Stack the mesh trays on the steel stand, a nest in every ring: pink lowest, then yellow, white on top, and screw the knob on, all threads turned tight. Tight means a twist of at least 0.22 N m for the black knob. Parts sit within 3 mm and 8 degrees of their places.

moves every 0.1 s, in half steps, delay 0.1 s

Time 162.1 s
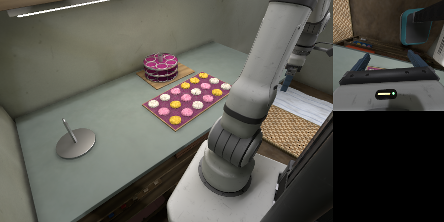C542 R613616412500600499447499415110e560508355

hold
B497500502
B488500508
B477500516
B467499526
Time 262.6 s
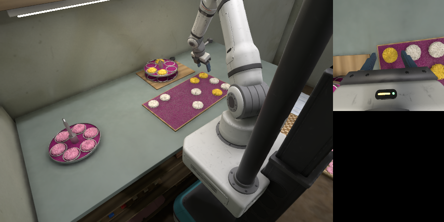C542 R552657517533591526562500422072e546532443

hold
hold
hold
hold
R500508500500500500497
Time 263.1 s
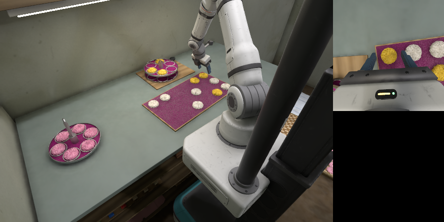C542 R552659517533591526562500421072e546533444

R500518500
R500530500
R500534500500500500497
R500530500500500500497
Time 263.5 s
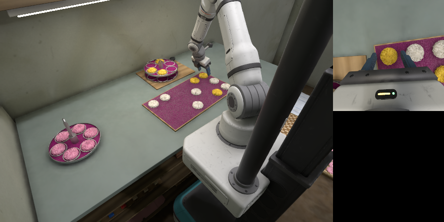C542 R552664517533591526562500421068e545535446

R500520500500500500497
R500508500500500500497
R500502500500500500497
hold
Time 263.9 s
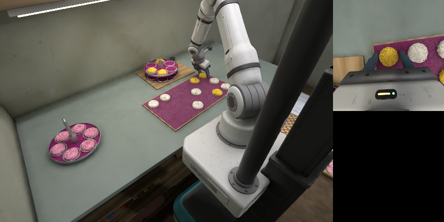C542 R552667517533591526562500421062e545538448

R500500500500500500497
hold
R500498500500500500497
hold
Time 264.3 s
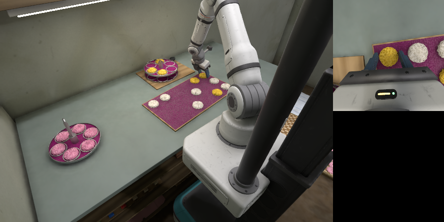C542 R552667517533591526562500421056e545538449

R500500500500500500497
hold
R500500500500500500497
R500500500500500500497
hold
R500500500500500500497
hold
R501496499
R501484499500500500497
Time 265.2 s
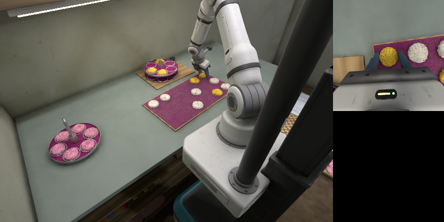C542 R552667517533591525562500421053e545538449

R499468501
R485446508500508500500
R464430516500518500500
R433438529500526500500
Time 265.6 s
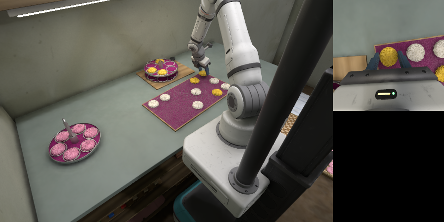C542 R552662517534591525560500420053e545535446

R411458538500528500500
R399476543500530500500
R397476544500532500500
R399476543500532500500
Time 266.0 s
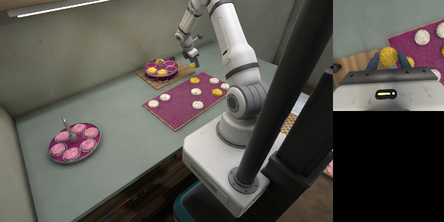C542 R535652524538591518544500410053e536538446

R399476543500532500500
R400478544500530500500
R400480544501530501500
R413492539501528501500
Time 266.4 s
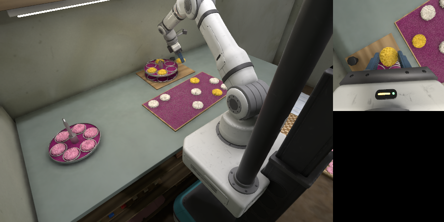C542 R515647533542590509523499403053e525552452

R428506532501522501500
R457518520500514500500
R481520509500508500500
R496514502
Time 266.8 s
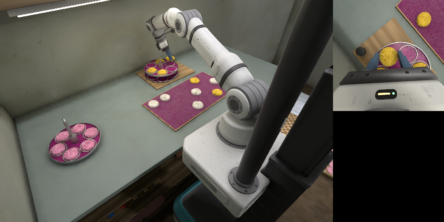C542 R500648539542591502507499400053e517570458

R500504500501500501500
hold
R501498501
hold
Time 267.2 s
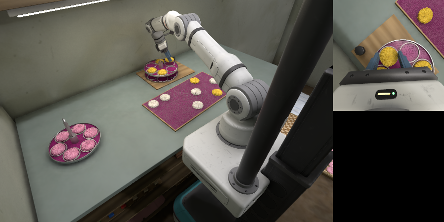C542 R499649539542591502505500400053e517572459

hold
hold
R500506500
R500516500
R501524501
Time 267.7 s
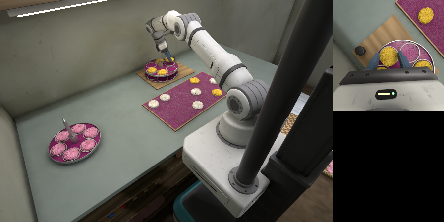C542 R499650540542591502505500400053e517573459

R501524501
R501520501
R500514500500500500508
R500506500
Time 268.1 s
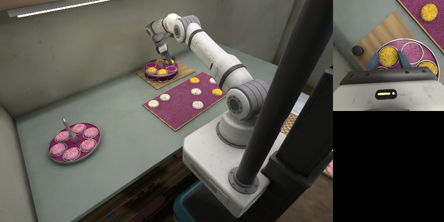C542 R499654540542591502505500400053e516575459

hold
hold
hold
hold
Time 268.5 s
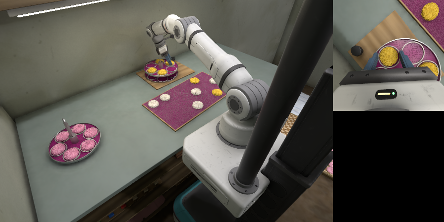C542 R499655540542591502505500400061e516576460

R500486500
R504472496500502500511
R524464476500512500500
R549470450500522500500
R569488430500532500500
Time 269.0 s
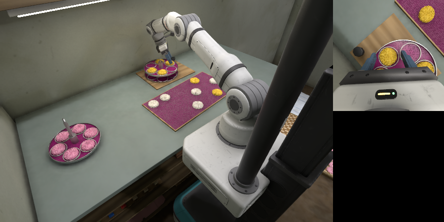C542 R501651538542591501502500400072e518571459

R580506418500536500500
R582518415497538500500
R581518414497538500500
R582518415500538500500
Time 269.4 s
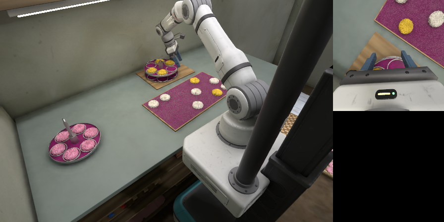C542 R516651523541591491479500402072e526553453

R581518417500538500500
R572520424500534500500
R558524439499528499500
R535526462499518499500
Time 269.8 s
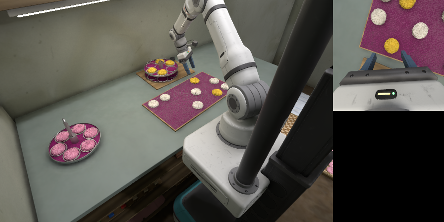C542 R532655506537591481455500411072e535543449

R519522482
R507512493499502501500
R503504497
hold
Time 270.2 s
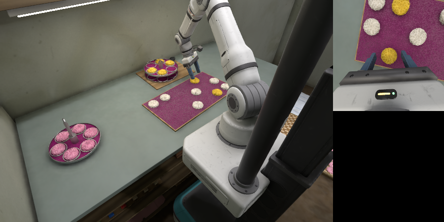C542 R537659501536591478447500415072e537542450

hold
hold
R500510500500500500497
R500520500
R500530500
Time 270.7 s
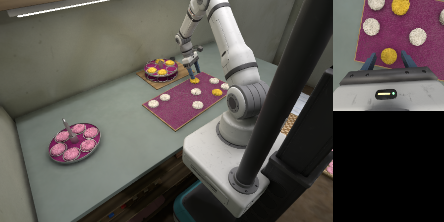C542 R537660501535591477447499415072e537542450

R500534500500500500497
R500530500
R499520501500500500497
R500510500
